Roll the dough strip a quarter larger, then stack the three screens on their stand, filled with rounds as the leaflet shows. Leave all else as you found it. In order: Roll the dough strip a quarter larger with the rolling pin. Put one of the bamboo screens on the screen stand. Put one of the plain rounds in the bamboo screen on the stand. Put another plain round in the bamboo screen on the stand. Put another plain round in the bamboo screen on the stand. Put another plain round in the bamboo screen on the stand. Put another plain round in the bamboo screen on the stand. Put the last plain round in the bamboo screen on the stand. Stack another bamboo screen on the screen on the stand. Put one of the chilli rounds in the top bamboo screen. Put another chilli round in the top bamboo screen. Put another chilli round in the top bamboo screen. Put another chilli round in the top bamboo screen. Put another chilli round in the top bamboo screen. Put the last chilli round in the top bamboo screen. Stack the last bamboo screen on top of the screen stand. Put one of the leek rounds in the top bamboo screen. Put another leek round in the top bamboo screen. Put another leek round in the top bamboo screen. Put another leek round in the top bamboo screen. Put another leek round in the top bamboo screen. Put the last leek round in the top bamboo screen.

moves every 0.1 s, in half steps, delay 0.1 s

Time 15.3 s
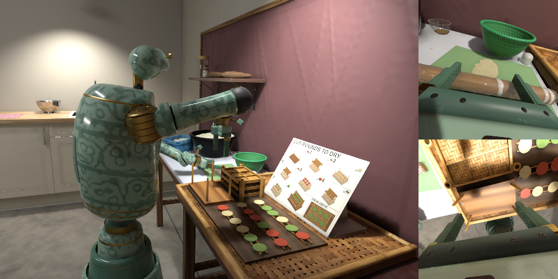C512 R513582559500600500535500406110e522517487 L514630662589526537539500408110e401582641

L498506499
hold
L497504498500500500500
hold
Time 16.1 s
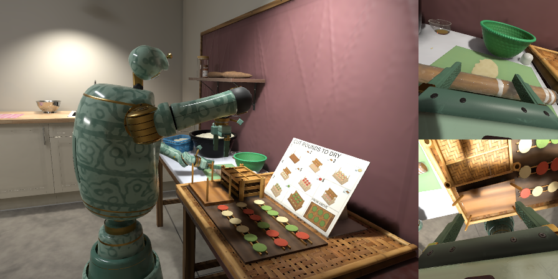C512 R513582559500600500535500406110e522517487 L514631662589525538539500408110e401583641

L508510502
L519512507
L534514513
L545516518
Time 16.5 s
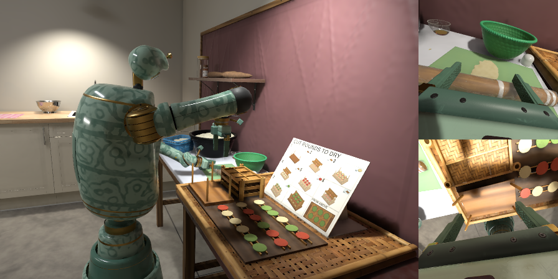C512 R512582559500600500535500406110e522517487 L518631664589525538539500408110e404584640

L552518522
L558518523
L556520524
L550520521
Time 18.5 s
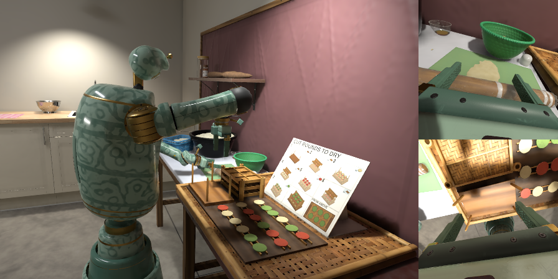C512 R513582559500600500535500406110e522517487 L514628662589527538539500408110e400582641

L451456477488500528500
L438468472485500533500
L431474470486500536500
L431474470486502536500
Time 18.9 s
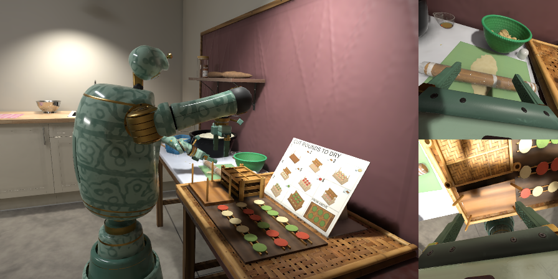C512 R513582559500600500535500406110e522517487 L502619657580550534539500408110e393560651

L441478474487502529500
L456482480489500522500
L477492488495500513500
L491498495
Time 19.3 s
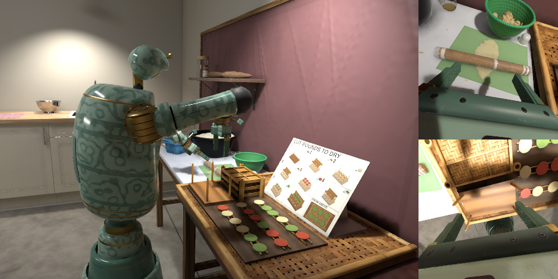C512 R513582559500600500535500406110e522517487 L492615653571564530539500408110e389550653

hold
hold
R516512508500500500472 L492478498
R537528515 L484458495
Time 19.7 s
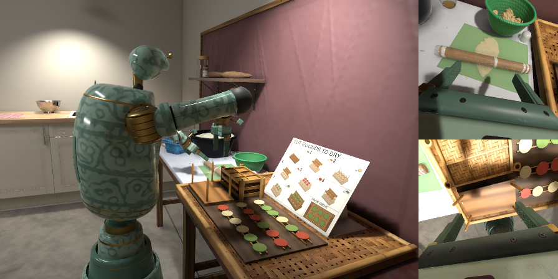C512 R514583559500600500535500406105e522518488 L492614653571564530539500408110e389549653

R554544523 L479444492
R564552529 L477438491500498500500
R569556532 L476434490
R568556531 L476436490
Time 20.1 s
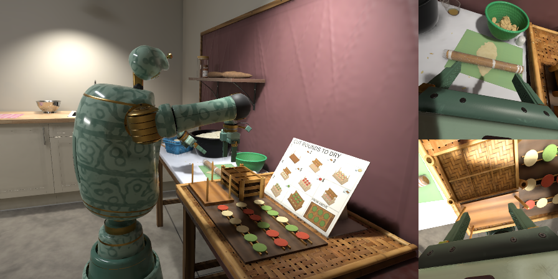C512 R525591564500600500535500406082e522523492 L488603651570564531539500408110e385541653

R556554524 L479446492
R538548518 L484460495
R522530511 L492476498
L497492498
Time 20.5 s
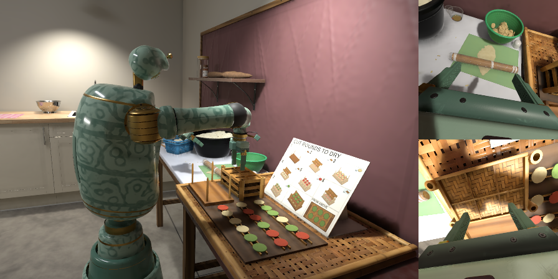C512 R535602569499600499535500406082e520532499 L484593650570564531540501408110e381531652

hold
hold
hold
hold
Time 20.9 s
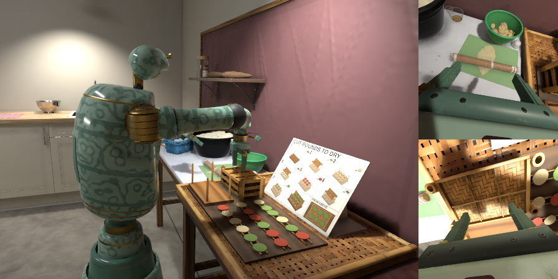C512 R535603569500600500535500406082e520533500 L484593650570564530539500408110e380530651

R499520497
R500540496
R500544496
R500532500
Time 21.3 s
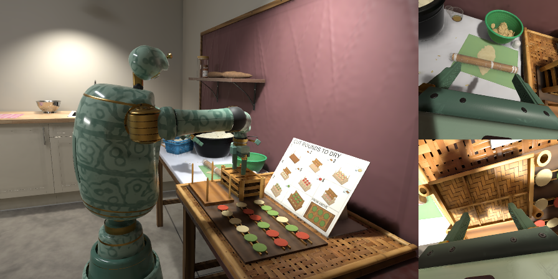C512 R536609568500600500535500406082e520536500 L484593650570564530539500408110e380530651

R498518499
R498510499
hold
hold
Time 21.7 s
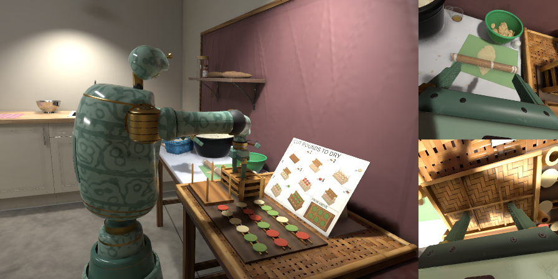C512 R535611569500600500535500406082e520538500 L484593650570564530539500408110e380530651

hold
R501504498497500501471
hold
R499504497
hold
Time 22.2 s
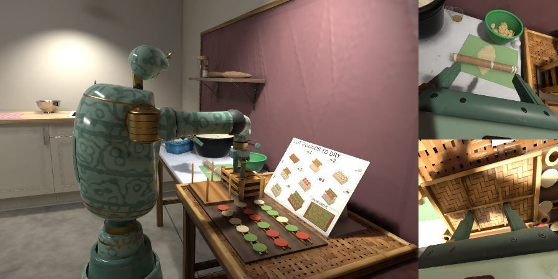C512 R536611569500600500535500406063e519538500 L484593650570564530539500408110e380530651

hold
L500498500
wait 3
R499482497
R499458497
R494424499
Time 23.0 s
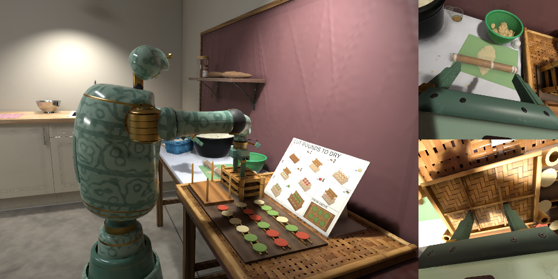C512 R536607568500600499535500406063e520535500 L484593650570564530539500408110e380530651

R481408493
R450424482
R421456469
R402482462
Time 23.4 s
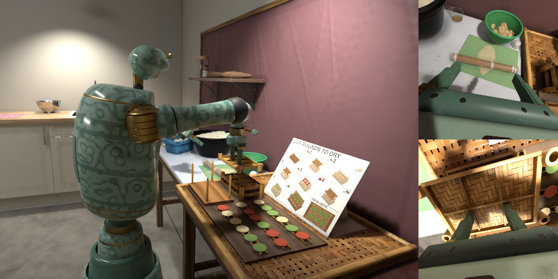C512 R526593565500600500535500406063e521525494 L484593650570564530539500408110e380530651

R395492460
R394498459
R397500461
R418506469
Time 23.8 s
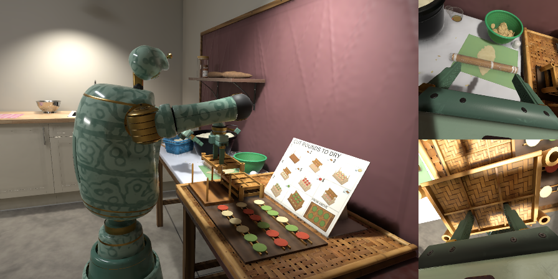C512 R508592558500600500535500406063e523523489 L484593650570564530539500408110e380530651

R443512478
R469510489
hold
hold
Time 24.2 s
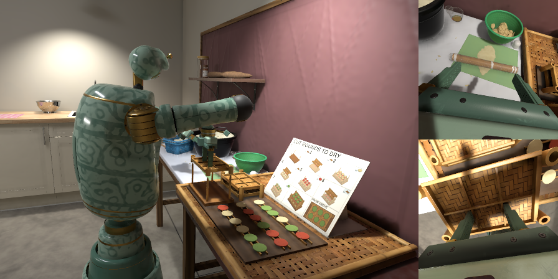C512 R498594555500600500535500406063e523524489 L484593650570564530539500408110e380530651

hold
R498504499
R498510499
R500514500
R501514498
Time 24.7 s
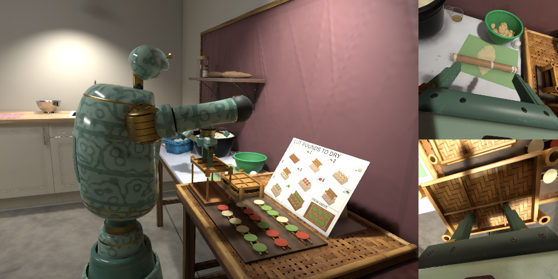C512 R497595555499600500535500406063e523525489 L484593650570564530539500408110e380530651

R501518498
R498520499
R498512499
hold
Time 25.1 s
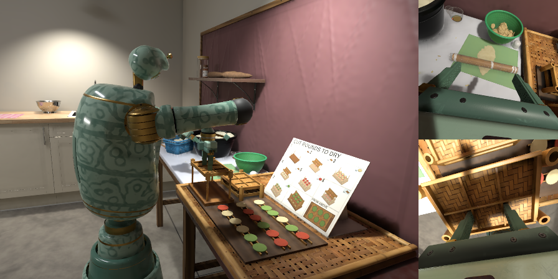C512 R498599555499600500535500406063e523527489 L484593650570564530539500408110e380530651

R500498500
hold
R500504500
R498526499
R498552499
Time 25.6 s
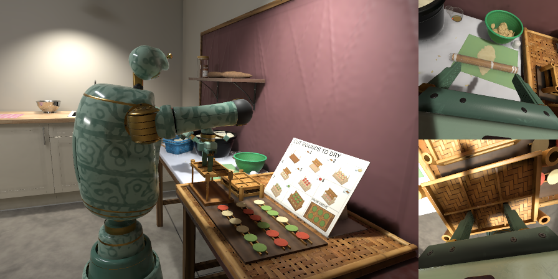C512 R498600555499600500535500406063e523528489 L484593650570564530539500408110e380530651

R498572499
R500578500501498498500
R499568497
R499552497
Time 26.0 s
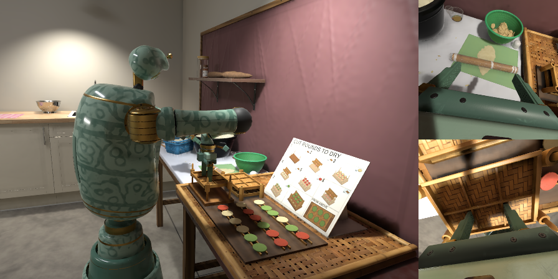C512 R497614555500600499535500406063e523536491 L484593650570564530539500408110e380530651

R500534500
R498522499
R500510500
hold
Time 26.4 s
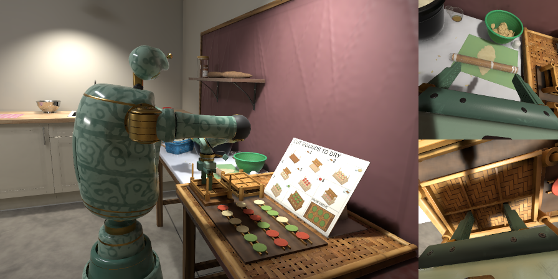C512 R498623555500600500536500407063e523542492 L484593650570564530539500408110e380530651

hold
hold
R498502499498502499510
R498502499497502501509
hold
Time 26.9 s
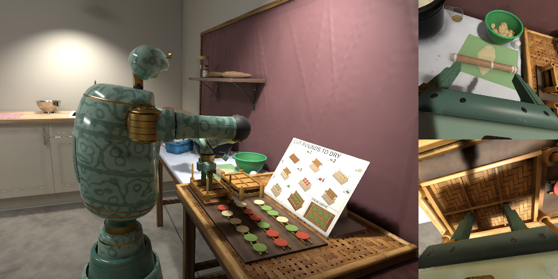C512 R498623555500600500535500406072e523542492 L484593650570564530539500408110e380530651

hold
hold
hold
R500474500
R500440500
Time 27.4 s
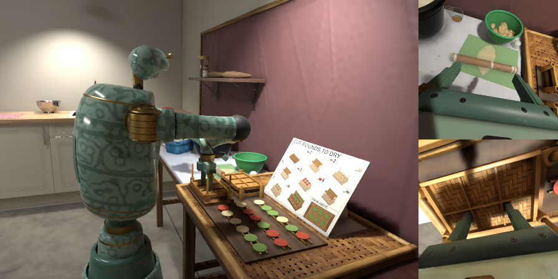C512 R497622555500600500535500406072e523541492 L484593650570564530539500408110e380530651

R500408500
R501398494498502499500
R511406474498518499500
R521426450500538500500
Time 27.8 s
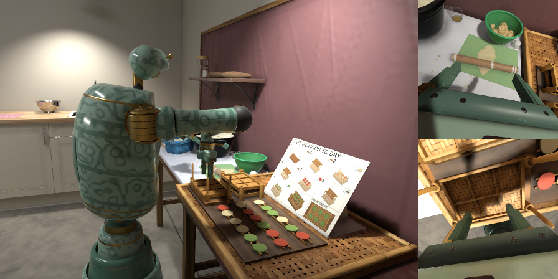C512 R498607555500600500534500406072e524532490 L484593650570564530539500408110e380530651

R529458424500556500500
R536484409500566500500
R539498404498570499500
R539500404497572501500
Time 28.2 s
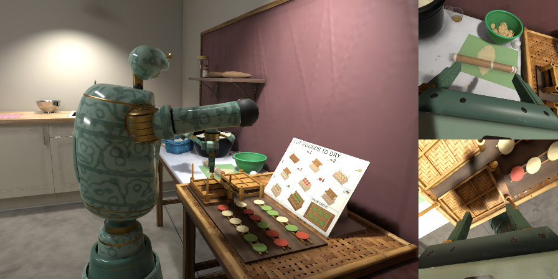C512 R503596541500600501500501400072e527526474 L484593650570564530539500408110e380530651

R538502402497572501500
R539508400498570499500
R540516398498564499500
R539526400498556499500
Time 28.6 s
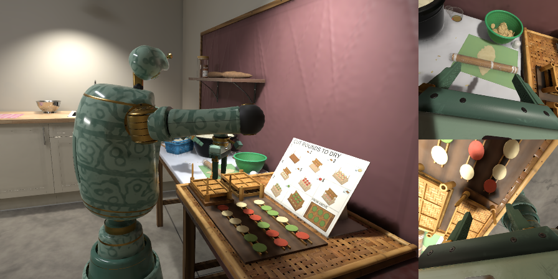C512 R513597518500600500446500416072e525530445 L484593650570564530539500408110e380530651

R541536401498548499500
R539542404500542500500
R538544406500540500500
R538546406498538499500
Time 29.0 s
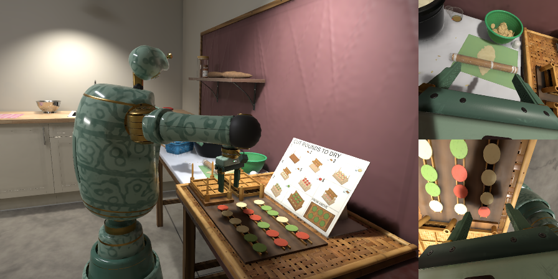C512 R521605498500600500421500439072e517536424 L484593650570564530539500408110e380530651

R537548408497536501500
R535552414498534499500
R524560437500526500500
R513562466500514500500
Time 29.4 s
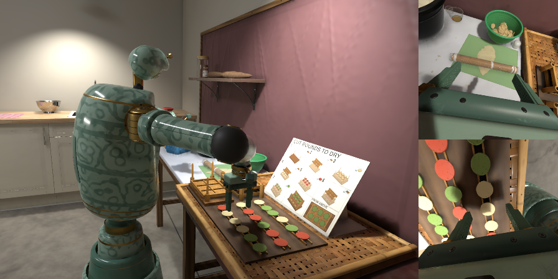C512 R529616479500600500408500461072e508540413 L484593650570564530539500408110e380530651

R505540487
R502514497
hold
hold
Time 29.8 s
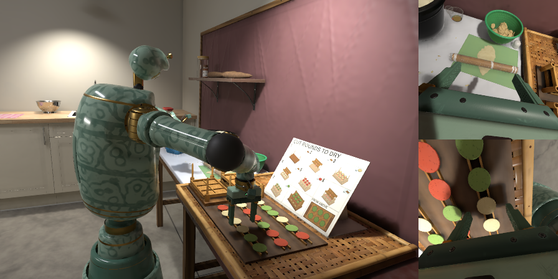C512 R530623476499600500406499465072e507542413 L484593650570564530539500408110e380530651

hold
R501516498
R504532498
R504534498e506506506
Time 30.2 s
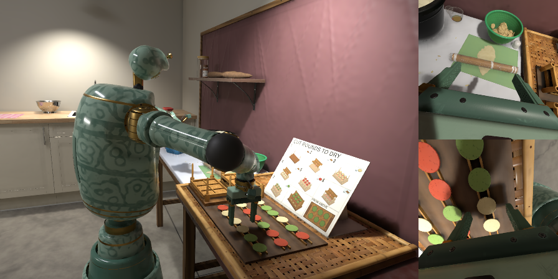C512 R530625476499600500407499464072e508544413 L484593650570564530539500408110e380530651

R503524499
hold
R498504499
hold
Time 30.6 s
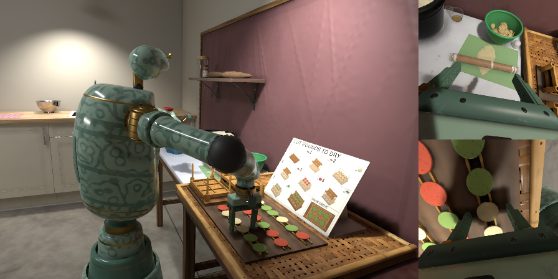C512 R531629476499600500407499464072e509544414 L484593650570564530539500408110e380530651

hold
R500498500500500500471
hold
hold
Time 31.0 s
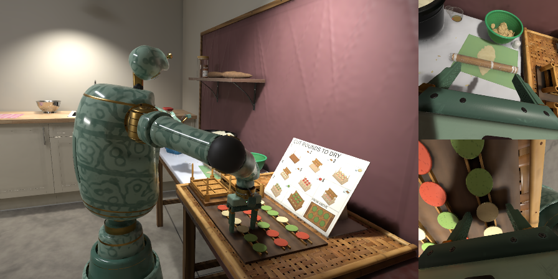C512 R531629476500600500407499464070e509544414 L484593650570564530539500408110e380530651

hold
hold
hold
R499472502
R498446508
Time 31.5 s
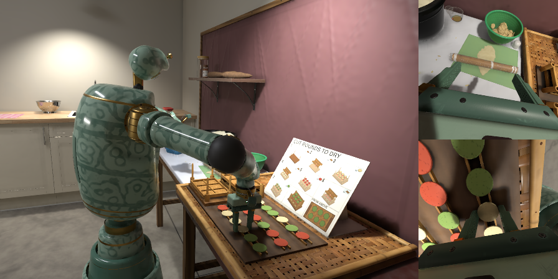C512 R531629476499600500407499464043e508544414 L484593650570564530539500408110e380530651

R489430533
R482430561
R476436583498500499500
R472444593e550478572
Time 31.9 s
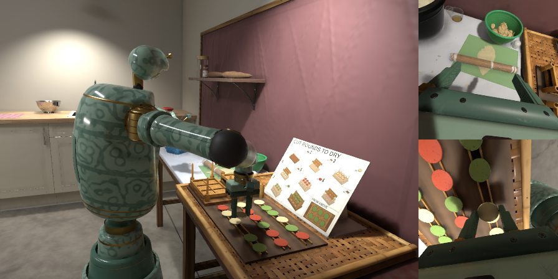C512 R529615485500600500406500465043e513540419 L484593650570564531539501408110e380530651

R472448597
R471446599
R472450597
R472452597
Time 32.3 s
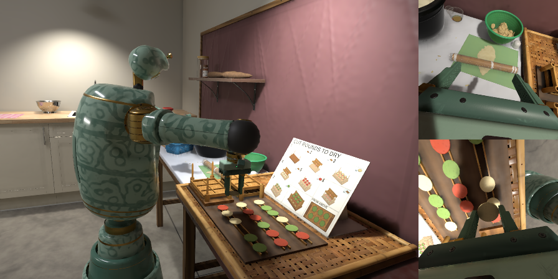C512 R523604505500600499406500465043e523535437 L484593650570564531539501408110e380530651

R471462602
R468474607500500500500
R467488609e515494614
R469496610
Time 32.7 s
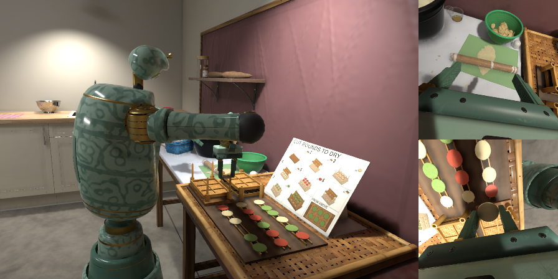C512 R517597524500600499406499465043e527534454 L484593650570564531540501408110e380530651

R470500608
R470500608
R467502609
R469508610
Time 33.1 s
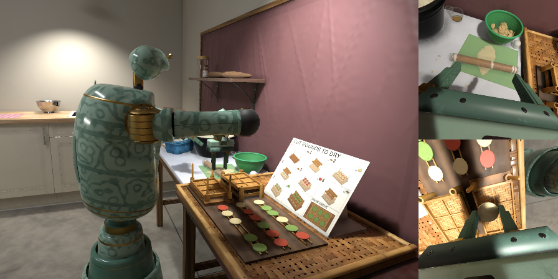C512 R511596547499600499406499465043e527534478 L484593650570564531540501408110e380530651

R471530602
R475554588
R485582561
R491596534504500498500
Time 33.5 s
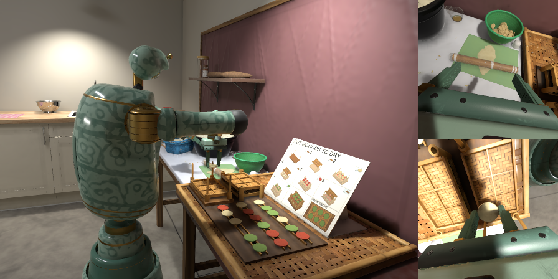C512 R504604570499600498406499465043e518541502 L484593650570564531540500408110e380530651

R498584511
R502560501
R503532499
hold
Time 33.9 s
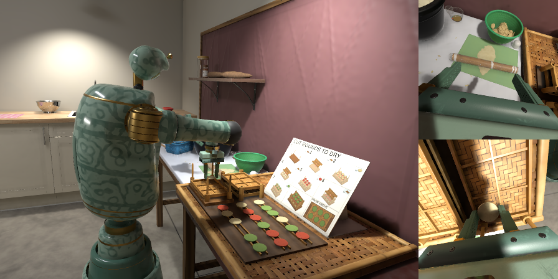C512 R503619573500600499406500465043e517549504 L484593650570564530539500408110e380530651

hold
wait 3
R501500498
hold
hold
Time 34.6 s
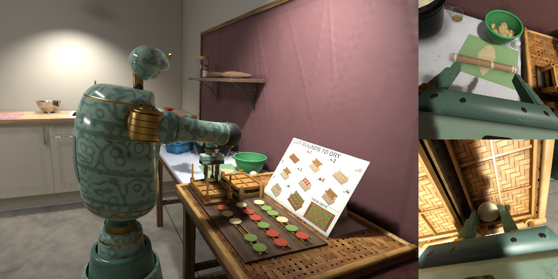C512 R503620573500600500406500465043e517550503 L484593650570564530539500408110e380530651

hold
R499500497500500500523
hold
R501500498
hold
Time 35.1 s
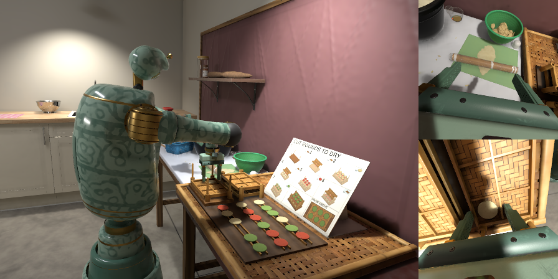C512 R503620573500600500406500465066e517550503 L484593650570564530539500408110e380530651

hold
hold
R500468500
R501436498
R511412490
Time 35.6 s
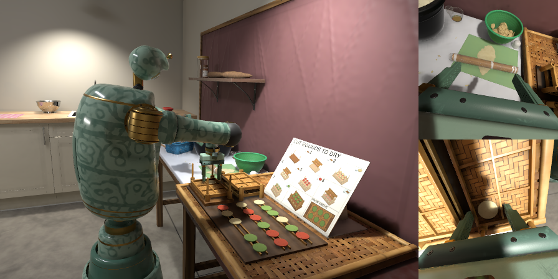C512 R504616573500600500406500465066e518546503 L484593650570564530539500408110e380530651

R524408479
R548422463
R566444449
R577470439
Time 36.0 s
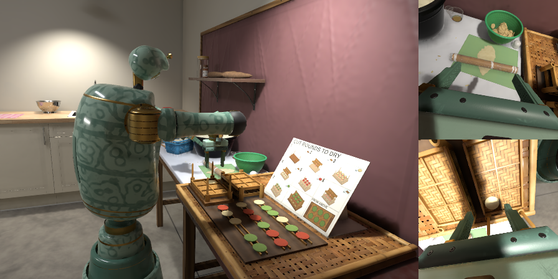C512 R510599567500600500406500465066e522536494 L484593650570564530539500408110e380530651

R583486436
R585496432
R585498432
R585500432
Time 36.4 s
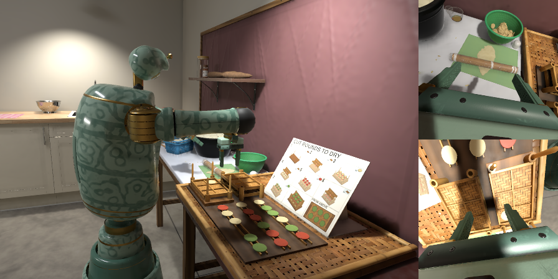C512 R528596554500600500406500465066e526533480 L484593650570564530539500408110e380530651

R582500433
R582500433
R583506436
R571534444
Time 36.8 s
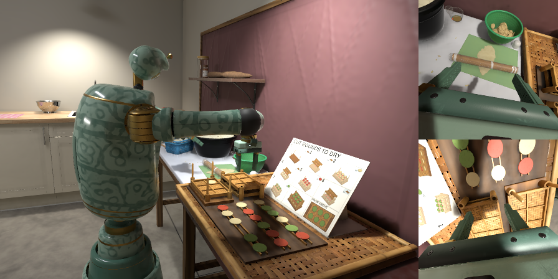C512 R545597540500600500406500465066e528533469 L484593650570564530539500408110e380530651

R555564456
R532590475
R511598490500500500500
R498588499
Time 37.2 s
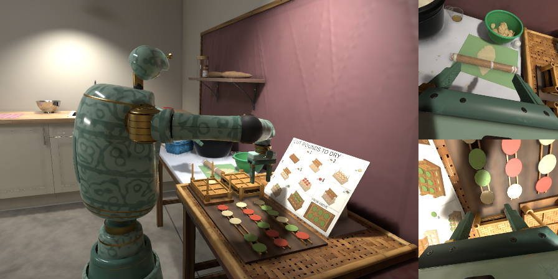C512 R555611532500600500406500465066e528542467 L484593650570564530539500408110e380530651

R497566501
R499536502
R500512500
hold
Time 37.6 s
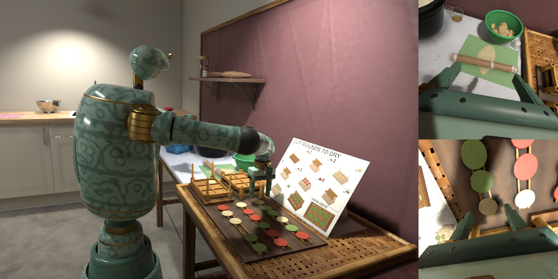C512 R555623532500600500406500465066e527548468 L484593650570564530539500408110e380530651

hold
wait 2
R497498501
hold
hold
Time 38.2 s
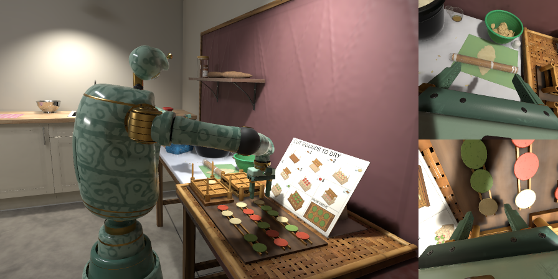C512 R555623532500600500406500465066e527548468 L484593650570564530539500408110e380530651

hold
R498516499
R498532499
R498534499
R500524500
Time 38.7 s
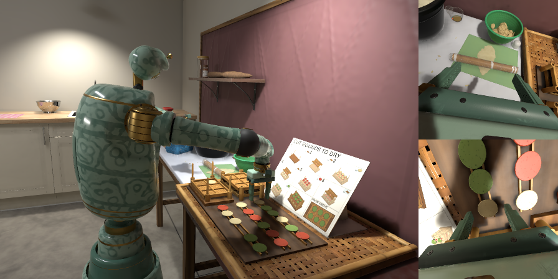C512 R555626532500600500406500465066e527550469 L484593650570564530539500408110e380530651

R500512500
hold
hold
hold
R500500500500500500477
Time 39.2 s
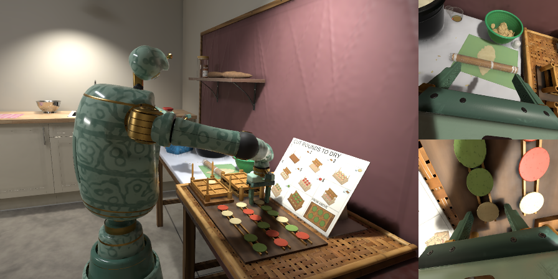C512 R555629532500600500406500465066e526552469 L484593650570564530539500408110e380530651

hold
hold
R498498499
hold
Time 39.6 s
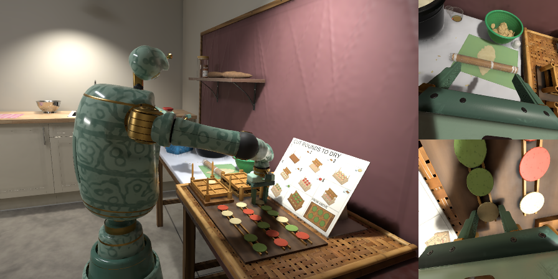C512 R555630532500600500406500465044e526552470 L484593650570564530539500408110e380530651

hold
hold
R501478498
R501452498
R500424500
